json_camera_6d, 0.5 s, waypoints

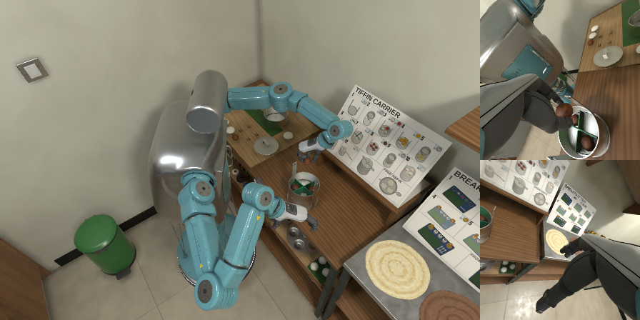R 170 210 986, 9 65 75, 100 -3 -9, 96, tips 15 -12 123, 21 106 124, 4 106 125. L 276 0 1266, 11 65 75, 97 8 -22, 16, tips 15 -25 124, 15 -68 126, 7 -45 67. Base. Camera 1947, -9 -65 -75
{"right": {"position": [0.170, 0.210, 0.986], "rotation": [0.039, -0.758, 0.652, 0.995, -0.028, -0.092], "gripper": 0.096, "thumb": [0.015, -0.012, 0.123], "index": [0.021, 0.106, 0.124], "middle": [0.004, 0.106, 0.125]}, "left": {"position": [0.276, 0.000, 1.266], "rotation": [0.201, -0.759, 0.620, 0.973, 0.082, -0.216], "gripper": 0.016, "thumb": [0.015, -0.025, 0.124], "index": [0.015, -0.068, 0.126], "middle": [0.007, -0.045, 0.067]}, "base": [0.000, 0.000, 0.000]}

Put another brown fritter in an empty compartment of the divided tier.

{"right": {"position": [0.171, 0.211, 0.987], "rotation": [0.039, -0.758, 0.651, 0.995, -0.028, -0.091], "gripper": 0.096, "thumb": [0.015, -0.012, 0.123], "index": [0.021, 0.106, 0.124], "middle": [0.004, 0.106, 0.125]}, "left": {"position": [0.283, 0.056, 1.334], "rotation": [0.201, -0.758, 0.620, 0.973, 0.080, -0.216], "gripper": 0.002, "thumb": [0.016, -0.031, 0.123], "index": [0.016, -0.064, 0.125], "middle": [0.007, -0.045, 0.067]}, "base": [0.000, 0.000, 0.000]}
